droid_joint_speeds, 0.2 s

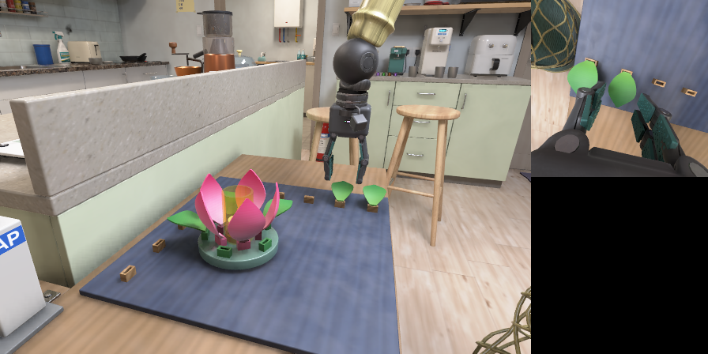R joints 150 7 8 129 -26 -24 128, 563 -191 77, 0 0 -100, 98 -18 0, 55. Torso joints 474. Base. Camera 652 509 331, 12 -92 -37, -99 -13 1

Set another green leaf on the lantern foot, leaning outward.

[-0.16, -0.07, -0.04, -0.01, 0.00, 0.17, 0.00, 0.51, 0.000, 0.000, 0.000, 0.00]
